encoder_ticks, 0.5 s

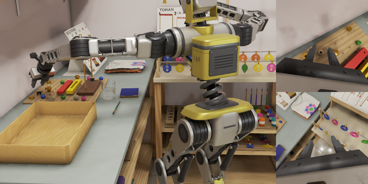R joints 93 57 -69 124 -102 84 47, 457 -176 235, 56 19 -81, 33 -94 0, 60. L joints 104 80 -122 67 -83 31 3, 517 644 67, 66 19 -73, 28 -96 0, 38. Torso joints 316. Base. Camera -1351 893 591, 88 -37 -31, -40 -92 -4
3111,2700,1260,3453,888,3004,2581,60,3233,2961,655,2815,1109,2399,2079,38,316,0,0,2048

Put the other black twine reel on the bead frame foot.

3111,2700,1260,3453,888,3004,2581,60,3204,2954,650,2809,1117,2368,2087,38,316,0,0,2048
